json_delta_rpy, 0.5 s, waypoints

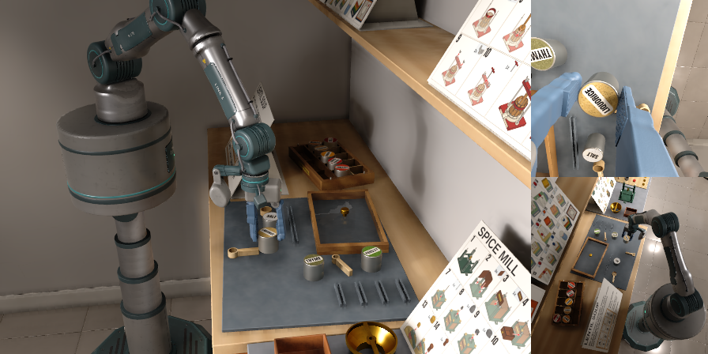R 400 -499 118, -1 0 -100, -97 23 1, 50. Base. Camera 323 -1680 847, 8 90 -43, 99 -10 -4

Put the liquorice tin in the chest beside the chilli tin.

{"arm": {"position": {"x": 97.7, "y": 184.3, "z": 0.2}, "rotation": {"roll": 0.2, "pitch": -0.2, "yaw": 33.4}, "grip": 0.45}, "base": {"forward": 0.0, "left": -0.1, "turn_left": 0.0}}
